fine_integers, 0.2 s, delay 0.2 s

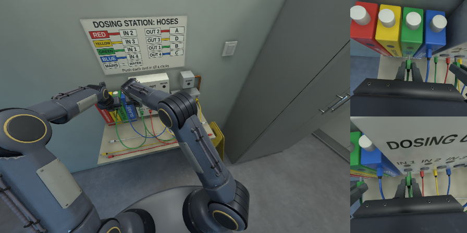R 662 65 208, 50 1 -87, 0 -100 -1, 16. L 660 202 208, 50 -2 -87, -2 -100 2, 16. Base. Camera 52 -19 707, 66 -17 -73, -25 -97 0
66245,6520,20799,-30219,59,-8112,1581,65958,20230,20763,30136,-150,8043,1579,0,0,0

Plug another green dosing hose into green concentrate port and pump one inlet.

66326,6511,20815,-30212,85,-8135,0,66091,20245,20788,30129,-114,8073,6,0,2,-1
